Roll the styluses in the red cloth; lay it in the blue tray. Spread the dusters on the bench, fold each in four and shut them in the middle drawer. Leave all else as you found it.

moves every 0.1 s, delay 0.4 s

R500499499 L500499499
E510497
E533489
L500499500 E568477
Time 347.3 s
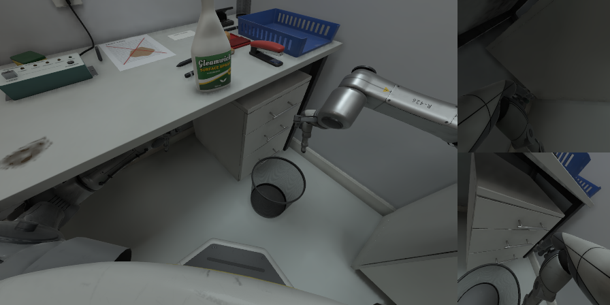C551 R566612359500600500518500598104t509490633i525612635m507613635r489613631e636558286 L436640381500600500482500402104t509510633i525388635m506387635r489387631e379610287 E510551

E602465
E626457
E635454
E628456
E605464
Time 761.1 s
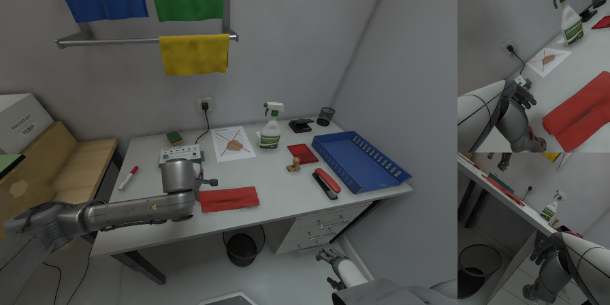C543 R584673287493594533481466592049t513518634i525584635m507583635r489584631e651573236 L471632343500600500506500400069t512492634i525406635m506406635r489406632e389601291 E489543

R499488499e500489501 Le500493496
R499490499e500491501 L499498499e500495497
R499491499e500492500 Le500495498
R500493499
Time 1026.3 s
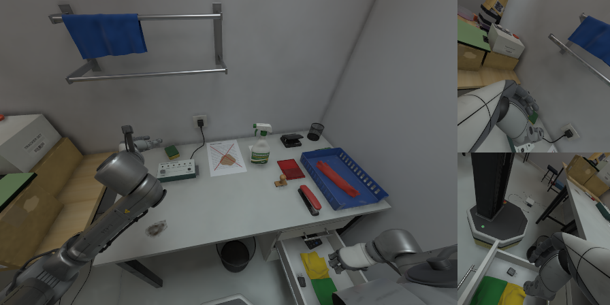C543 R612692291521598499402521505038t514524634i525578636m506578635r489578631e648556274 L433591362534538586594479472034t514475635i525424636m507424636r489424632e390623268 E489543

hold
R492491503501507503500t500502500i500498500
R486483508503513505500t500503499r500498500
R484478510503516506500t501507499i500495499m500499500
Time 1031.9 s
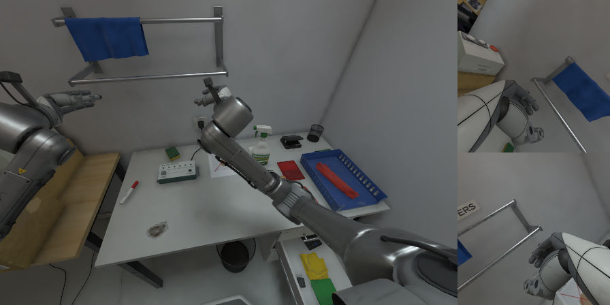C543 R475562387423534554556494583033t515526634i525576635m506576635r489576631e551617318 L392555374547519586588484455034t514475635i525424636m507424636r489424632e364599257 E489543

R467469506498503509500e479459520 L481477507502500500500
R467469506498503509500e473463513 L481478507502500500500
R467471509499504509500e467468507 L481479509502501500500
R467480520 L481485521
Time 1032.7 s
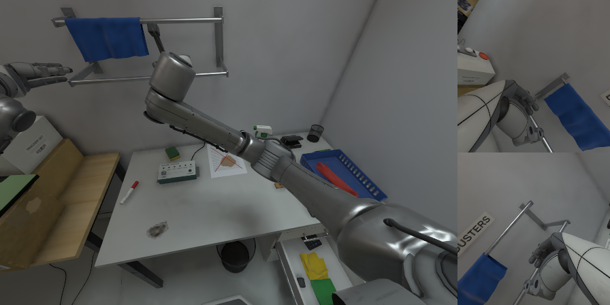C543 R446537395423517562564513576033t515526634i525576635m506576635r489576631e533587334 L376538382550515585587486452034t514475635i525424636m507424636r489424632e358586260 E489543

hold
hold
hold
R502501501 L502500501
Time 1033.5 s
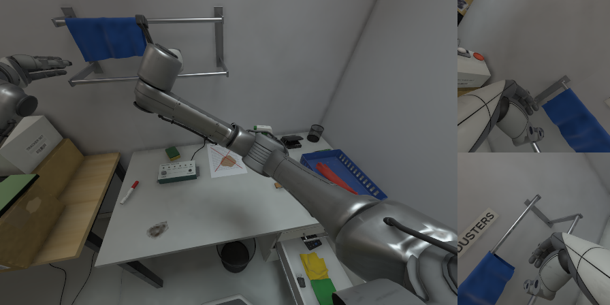C543 R440536403423516562564513576033t515526634i525576635m506576635r489576631e526581335 L371537390549515586587486452034t514475635i525424636m507424636r489424632e360583266 E489543

hold
R488498516e492488501 L493498517
R475497532e481474502 L485497534
R469497542 L480497544
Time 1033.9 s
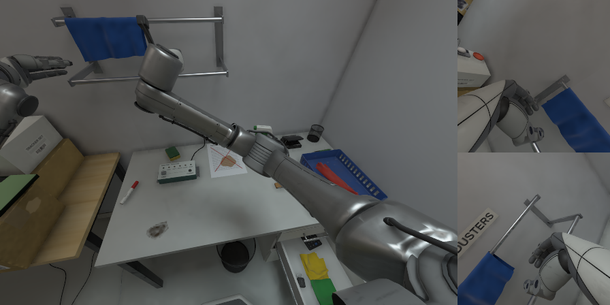C543 R440536403423516562564513576033t515526634i525576635m506576635r489576631e526582335 L372537390549515586587486452034t514475635i525424636m507424636r489424632e360583267 E489543

R471498540 L481498542
R483497524 L489497526
hold
R503497497
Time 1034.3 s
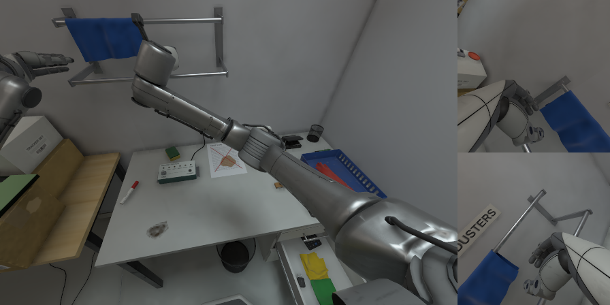C543 R433536412423516562564513576033t515526634i525576635m506576635r489576631e523577335 L367536399550515585587486452034t514475635i525424636m507424636r489424632e362581271 E489543

R503497497
hold
hold
R500500500
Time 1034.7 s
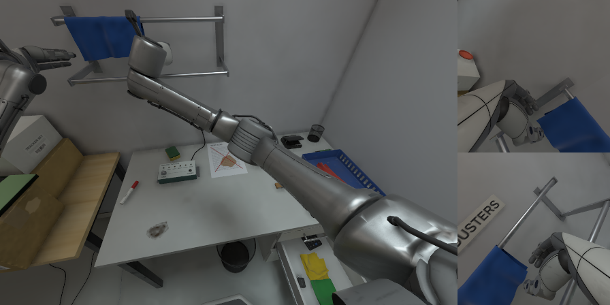C543 R427535420423516562564513576033t515526634i525576635m506576635r489576631e516569333 L363536408550515585587486452034t514475635i525424636m507424636r489424632e366576279 E489543

L501499500
hold
hold
hold
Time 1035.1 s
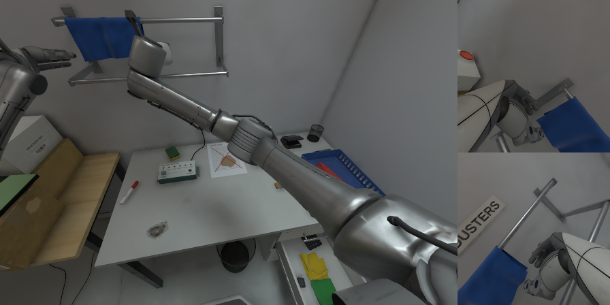C543 R427535420423516562564513576033t515526634i525576635m506576635r489576631e515569334 L363536408549515586587486452034t514475635i525424636m507424636r489424632e366576279 E489543

hold
R498501507 L502501506
R495502514 L502503514
R493503518 L503504519
R494503519 L503504519
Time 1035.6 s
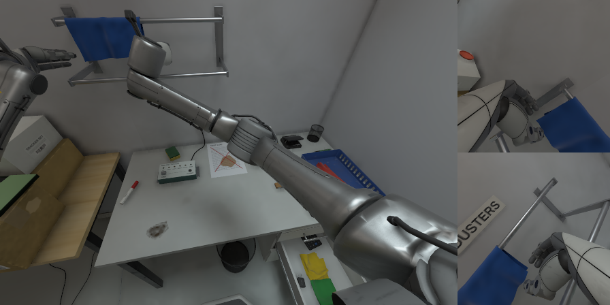C543 R427535420423516562564513576033t515526634i525576635m506576635r489576631e515569334 L363536408549515586587486452034t514475635i525424636m507424636r489424632e366576280 E489543

R494502518 L503504518e510493514
R494502515 L503502516e511493515
R494501508 L505501510e509496511
R493499500 L509499504e508500509
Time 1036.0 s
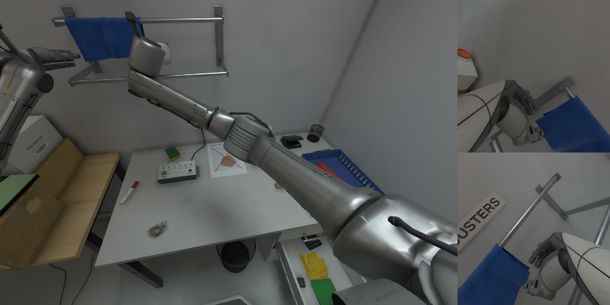C543 R424536425423516562564513576033t515526634i525576635m506576635r489576631e512566333 L363537413550515585587486452034t514475635i525424636m507424636r489424632e369575283 E489543

R492499496e488489494 L511499500
R491498495e488486495 L512498499
R491498495e488486494 L512499500
R493499496 L511498500
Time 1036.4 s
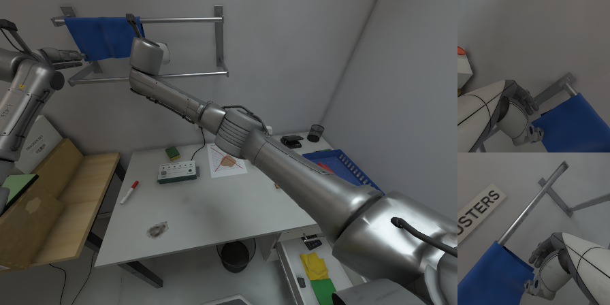C543 R421538432423516562564513576033t515526634i525576635m506576635r489576631e507560331 L364539420550515585587486452034t514475635i525424636m507424636r489424632e372573288 E489543

R496499496 L508499500
hold
hold
hold
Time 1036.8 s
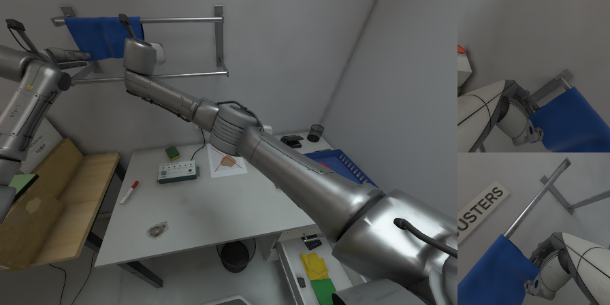C543 R416537431423516562564513576033t515526634i525576635m506576635r489576631e504556329 L368539421549515586587486452034t514475635i525424636m507424636r489424632e374575289 E489543

hold
hold
R503498497 L502497497
R504498496
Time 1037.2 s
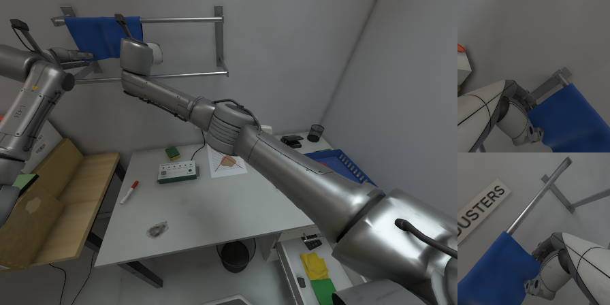C543 R415537431423516562564513576033t515526634i525576635m506576635r489576631e502555328 L370539421549515586587486452034t514475635i525424636m507424636r489424632e374575290 E489543

R504498496 L502497497
hold
hold
hold
Rt500501500i500498500m500498500r500498500 Lt501495500i500504500m500503500r500503500
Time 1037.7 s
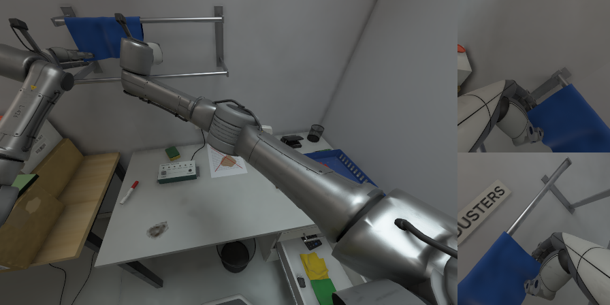C543 R415537430423516562564513576033t515526634i525576635m506576635r489576631e503556329 L370539421549515586587486452034t514475635i525424636m507424636r489424632e374575289 E489543

Rt501503500i500496500m500496500r500496500 Lt501493500i500506500m500506500r500506500
Ri500496500m500496500r500496500 Lt501493500i500506500
Rt500503500i500496500m500496500r500496500 Lt501494500i500506500m500506500r500506500
Rt500503500i500496500m500496500r500496500 Lt501494500i500506500m500506500r500506500
Ri500496500m500496500r500496500 Lt501495500i500506500m500506500r500506500
Rt500503500i500496500m500496500r500496500 Lt501494500i500506500m500506500r500506500
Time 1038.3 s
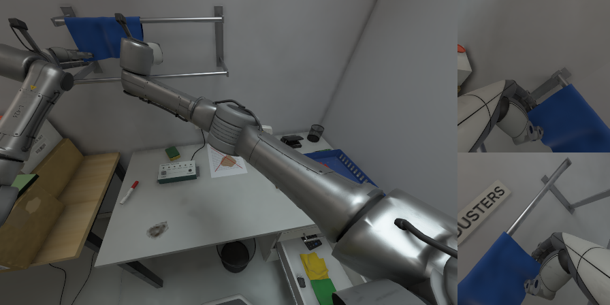C543 R415537430423516562564513576030t515527634i525574635m506574635r489575631e503556329 L370539421549515586587486452027t515471635i525427636m507427636r489426632e374575289 E489543

Rt500503500i500496500m500496500r500496500 Lt501495500i500506500m500506500r500506500
Ri500495500m500496500r500496500 Lt501494500i500506500m500506500r500506500
Rt500503500i500495500m500496500r500496500 Lt501494500i500507500m500506500r500506500
Rt500503500i500495500m500495500r500496500 Lt501495499i500507499m500506499r500506500
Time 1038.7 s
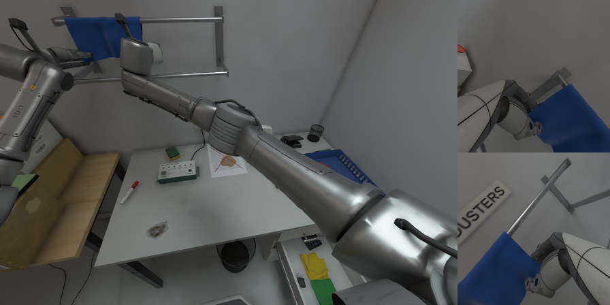C543 R415537430423516562564513576021t515531634i525569635m506568635r489569631e503556329 L370539421549515586587486452012t516463635i525435636m507435636r489434632e374575289 E489543

Rt500503500i500495500m500495500r500495500 Lt501494499i500507498m500506499r500506499
Rt500503500i500495500m500495500r500495500 Lt501493499i499505499m500502499r500505499
Rt500503501i500495500m500495500r500495500 Lt502482494i497510496m499505497
Rt501503501i500495500m500495500r500495500 Lt504471487i495516493m499508495
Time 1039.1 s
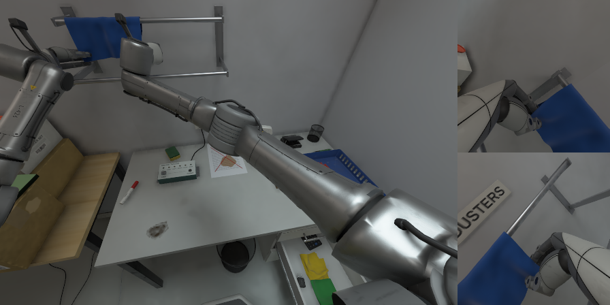C543 R415537430423516562564513576013t516534634i525563635m506564635r489564631e503556329 L370539421549515586587486452000t517457635i525442636m507442636r489442632e374575289 E489543

Rt501504500i500494499m500495500r500495500 Lt504467484i494520491m499511494
Rt501506500m500495500r500495500 Lt504468484
Rt501506500r500496500 Lt504468485i494519492
Rt501507499 Lt504469485
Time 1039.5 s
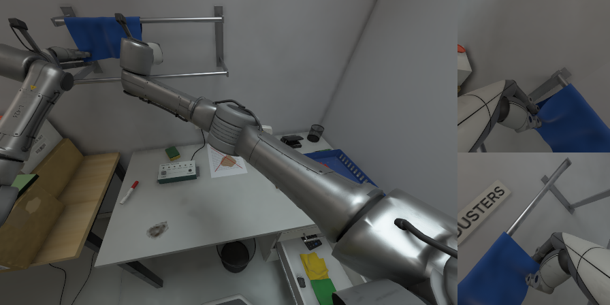C543 R415537430423516562564513576004t516537634i525557636m506557635r489558631e503556329 L370539421549515586587486452000t517456636i526444636m507444636r489448631e374575289 E489543

Rt501507498i499497499 Lt504469485
Rt502519493i497490496m499493496 Lt504468485
Rt504529488i495484494m499490495 Lt504468485
Rt504533485i495482492m499489494 Lt504468485
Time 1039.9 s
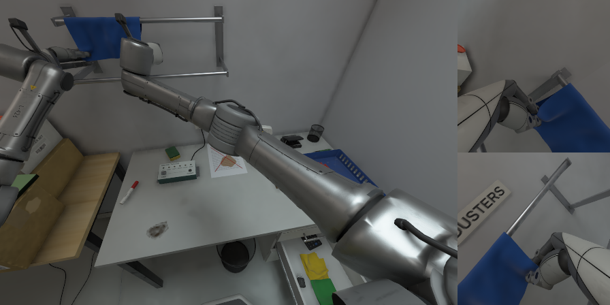C543 R415537430423516562564513576000t517540636i525554636m507553636r489552631e503556329 L370539421549515586587486452000t518455635i527445636m506445635r489448631e374575289 E489543

Rt504532485 Lt504468485
Rt504532485 Lt504468485
Rt504532485 Lt504468485
Rt504532485 Lt504468485
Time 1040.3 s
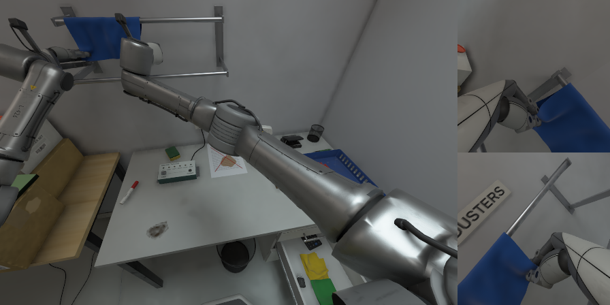C543 R415537430423516562564513576000t517542635i525553635m506553636r489551631e503556329 L370539421549515586587486452000t518455635i526446636m506445635r489448631e374575289 E489543

Rt504532485 Lt504468485
R503498495t504532485 L503498495t504468485
R505497487t504532485 L504496488t504468485
R507496479499500500500t504532485 L505494481499500500500t504468485
R508495475t504532485 L505493477t504468485
R507495475t504532485 L505493477t504468485
R506496476t504532485e509508504 L505493478t504468485
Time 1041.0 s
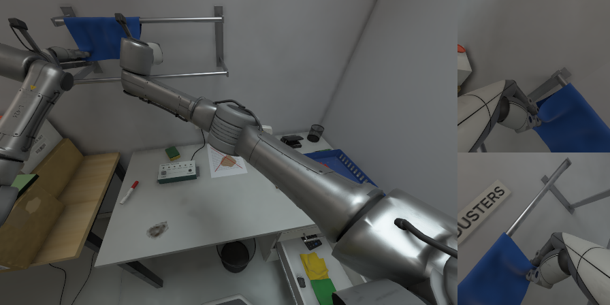C543 R415537430423516562564513576000t517542635i524552635m506552636r489551631e503556329 L370539420549515586587486452000t518455635i526446636m506445635r489448631e374575289 E489543

R505496481499500500500t504532485 L504495481499500500500t504468485
R505497489t504532485 L504497489t504468485
Rt504532485 Lt504468485
Rt504532485 Lt504468485
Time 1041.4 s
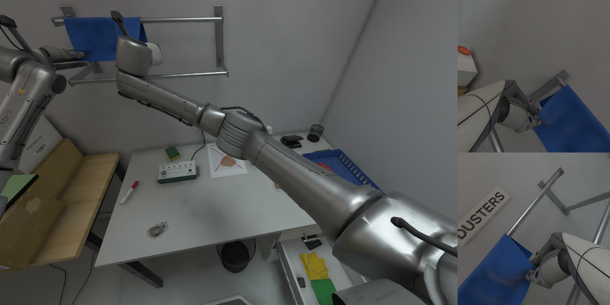C543 R417536421423517562564514576000t517542635i524552635m506552636r489551631e508562332 L371537412549516586587486453000t518455635i526446636m506445635r489448631e370577284 E489543

Rt504532485 Lt504468485
R501499498t504532485 Lt504468485
Rt504532485 Lt504468485
R500498498t504532485 Lt504468485
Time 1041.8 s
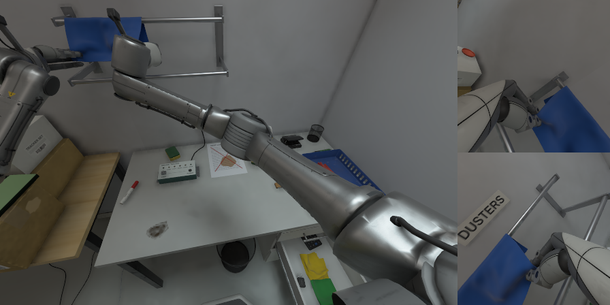C543 R419535416423518562564515575000t517542635i524552635m506552636r489551631e511563333 L372536407549517586587485453000t518455635i526446636m506445635r489448631e368578281 E489543

Rt504532485 Lt504468485
Rt504532485 Lt504468485
Rt504532485 Lt504468485
Rt504532485 Lt504468485
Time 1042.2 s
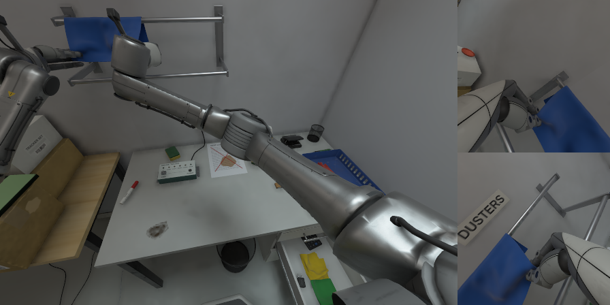C543 R419535416423518562564515575000t517542635i524552635m506552636r489551631e511563333 L372536407549517585587485453000t518455635i526446636m506445635r489448631e368578281 E489543

Rt504532485 Lt504468485
Rt504532485 Lt504468485
Rt504532485 Lt504468485
Rt504532485 Lt504468485
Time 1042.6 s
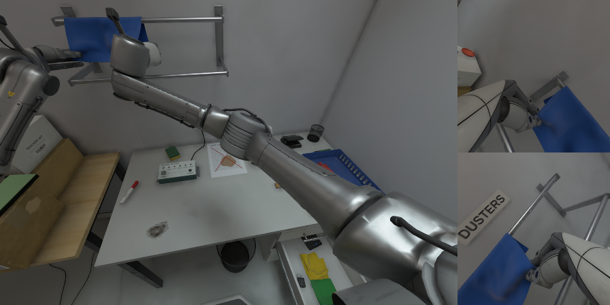C543 R418535416423518562564515575000t517542635i524552635m506552636r489551631e511563332 L372536408549517585587485453000t518455635i526446636m506445635r489448631e368578281 E489543

Rt504532485 Lt504468485
Rt504532485 Lt504468485
Rt504532485 Lt504468485
Rt504532485 Lt504468485
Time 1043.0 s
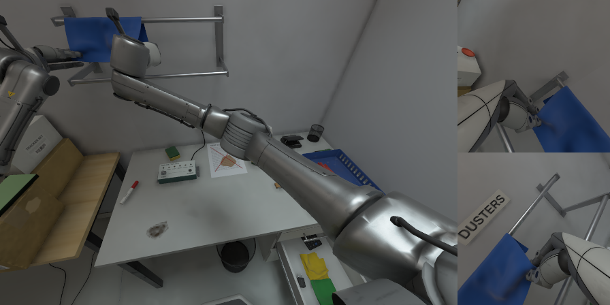C543 R418535416423518562564515575000t517542635i524552635m506552636r489551631e510563332 L372536408549517585587485453000t518455635i526446636m506445635r489448631e368578281 E489543

Rt504532485 Lt504468485
Rt504532485 Lt504468485
R502499497t504532485 L502498497t504468485
R505500489t504532485 L504499489t504468485e495500493
R508501479499500500500t504532485 L506499479499500500500t504468485e492503487
R510500472t504532485 L508500472t504468485e491506484
R510500471499500500500t504532485 L509499471499501500500t504468485
R509501472499500500500t504532485 L509500472498501500500t504468485
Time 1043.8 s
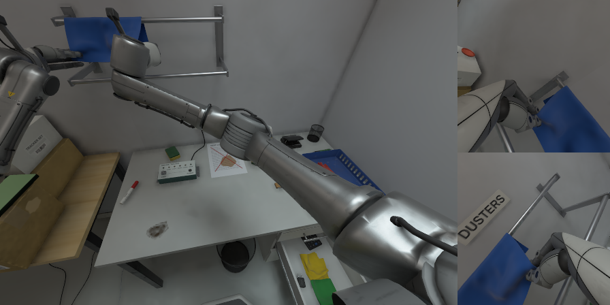C543 R418535416423518562564515575000t517542635i524552635m506552636r489551631e511563332 L372536407549517585587485453000t518455635i526446636m506445635r489448631e368578281 E489543

R509502473498500499500t504532485 L508500472t504468485
R509501473t504532485 L508501472498500500500t504468485
R510501472498500500500t504532485e503509499 L509500472t504468485
R510501471t504532485e503509499 L509500472498501499500t504468485
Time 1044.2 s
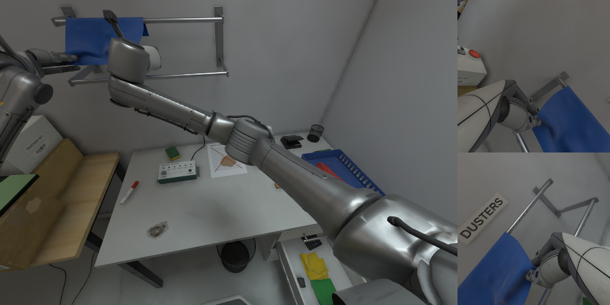C543 R421536407423518561564516575000t517542635i524552635m506552636r489551631e514569333 L374536398549518585587485453000t518455635i526446636m506445635r489448631e364580274 E489543

R510502473499500500500t504532485e504509499 L509502473498501499500t504468485
R511510480498500499500t504532485e504514497 L511510479497501499500t504468485
R513520487496500499500t504532485e507518497 L513520487496500500500t504468485
R515527492495500499500t504532485e510521497 L515527492496500500500t504468485e501511492
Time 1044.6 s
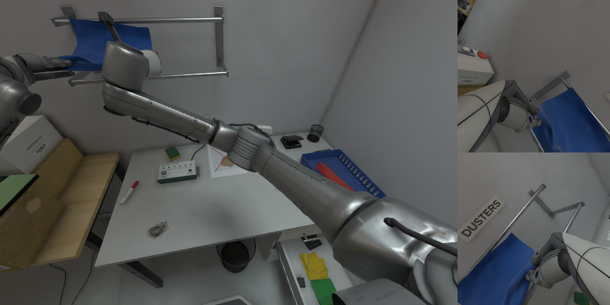C543 R424537396423520561564517575000t517542635i524552635m506552636r489551631e516574332 L377537387549519585587483454000t518455635i526446636m506445635r489448631e361582267 E489543

R516529494495500499500t504532485e511522496 L515528494496500500500t504468485
R516528492496500499500t504532485e511522495 L516528492495501499500t504468485
R515527491496500499500t504532485e512521495 L515527491495501499500t504468485
R515527491496500499500t504532485e512520495 L515527491496500499500t504468485
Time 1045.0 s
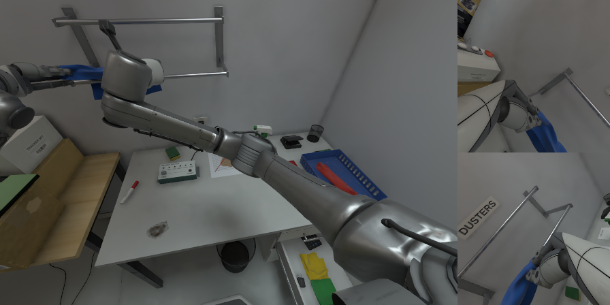C543 R428542388423523560564519575000t517542635i524552635m506552636r489551631e518580332 L381542379549522584587480454000t518455635i526446636m506445635r489448631e359585261 E489543

R515528492495500499500t504532485e512520494 L515528492496500499500t504468485
R516528493495500499500t504532485e512520494 L516528493495500499500t504468485
R516528493495500499500t504532485e513520493 L516527493495500500500t504468485
R519525496495500499500t504532485e515518494 L519524496495500500500t504468485
